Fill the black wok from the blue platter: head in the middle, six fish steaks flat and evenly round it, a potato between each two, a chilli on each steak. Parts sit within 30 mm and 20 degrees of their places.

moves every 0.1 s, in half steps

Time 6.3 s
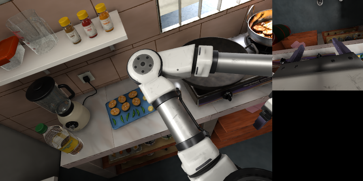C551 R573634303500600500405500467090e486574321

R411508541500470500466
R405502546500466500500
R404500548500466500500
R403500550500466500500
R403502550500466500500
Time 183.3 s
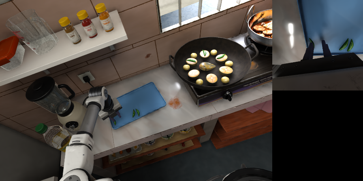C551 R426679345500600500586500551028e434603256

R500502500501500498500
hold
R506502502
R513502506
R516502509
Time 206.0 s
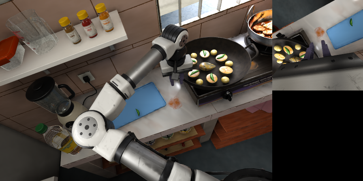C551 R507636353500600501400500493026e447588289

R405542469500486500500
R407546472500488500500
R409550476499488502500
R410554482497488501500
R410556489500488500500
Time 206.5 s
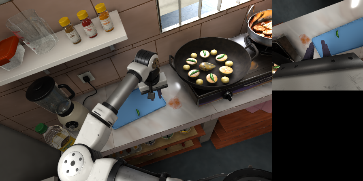C551 R482649347500600500402500481026e438596270

R411560495500488500500
R411560502500486500500
R416560510500488500500
R425556514502490501500
R435550516501490503500
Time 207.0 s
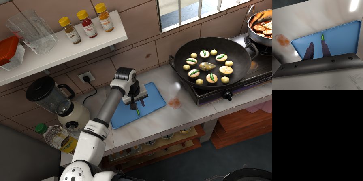C551 R460665349500600500404500471026e435604262

R455538513
R474528509500496500500
R488514504
R496504502
hold
hold
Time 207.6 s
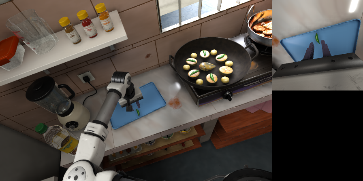C551 R455670351500600500405500468026e435607262

R503518499
R504538501
R506546502
R503542499
R500530500
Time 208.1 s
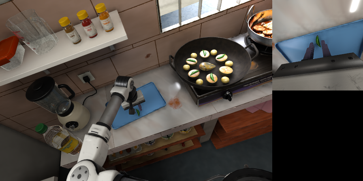C551 R456678351500600500405500468026e436611263

R500518500
R500508500
R500502500
hold
R500498500500498500483
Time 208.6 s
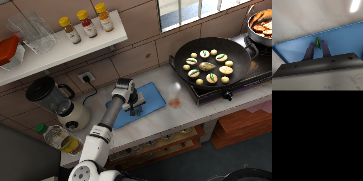C551 R456681351500600500405500468026e436612263

hold
R500500500
hold
hold
hold
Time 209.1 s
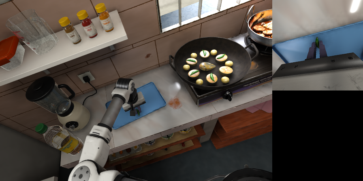C551 R456681351500600500405500467012e436612263

hold
hold
R500488500
R500472500
R505458496500488500500
R515452493500476500500e497484491
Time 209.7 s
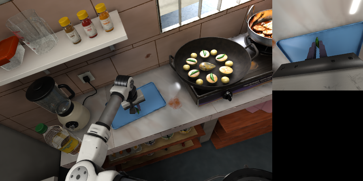C551 R457674351500600500408500462011e435610263

R522452489500468500500e497484491
R526456487500464500500e495482494
R529458486500462500500e499482497
R531458487500460500500
R532462488500460500500
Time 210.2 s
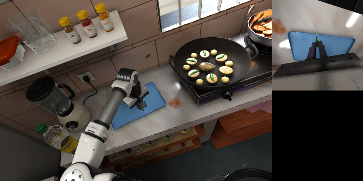C551 R464662347500600501426500433011e435605261

R534460489498462499500
R533462491498462499500
R535464492500462500500
R536464493500462500500
R536464493500462500500
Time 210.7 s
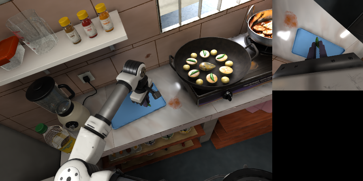C551 R474652345500600500453500412011e435599262

R535466495500462500500
R537466496500462500500
R538466497498460499500
R537468499498460499500
R537470499500462500500
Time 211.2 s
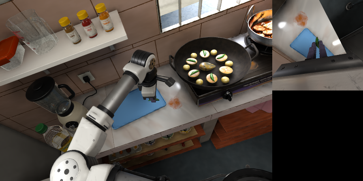C551 R483644344500600500488500401011e437593266

R538470502500462500500
R541470504500462500500
R541472504500462500500
R541474504500462500500
R540474506500460500500
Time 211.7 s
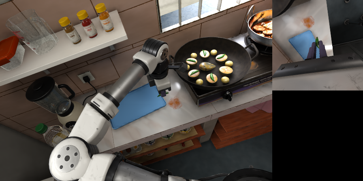C551 R494636345499600500523500403011e440585271

R540476508500462500500
R542476510500462500500
R544478511500462500500
R544480511501462498500
R543482512501462498500
